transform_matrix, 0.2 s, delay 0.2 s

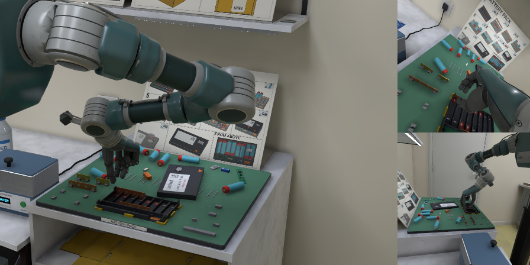R 379 -59 67, 3 1 -100, 100 -1 3, 17, tips 15 30 125, 24 63 126, 7 62 125, -10 40 66, -22 39 59. Base. Camera -780 -726 677, 88 34 -34, 37 -93 4
matrix: 0.010 1.000 0.026 0.379 1.000 -0.010 0.012 -0.059 0.012 0.026 -1.000 0.067; gripper: 0.017; thumb: 0.015 0.030 0.125; index: 0.024 0.063 0.126; middle: 0.007 0.062 0.125; ring: -0.010 0.040 0.066; little: -0.022 0.039 0.059
base: 0.000 0.000 0.000

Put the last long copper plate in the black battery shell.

matrix: -0.013 1.000 -0.003 0.369 1.000 0.013 -0.004 0.024 -0.004 -0.003 -1.000 0.064; thumb: 0.015 0.031 0.125; index: 0.025 0.063 0.126; ring: -0.010 0.040 0.065; little: -0.022 0.040 0.059
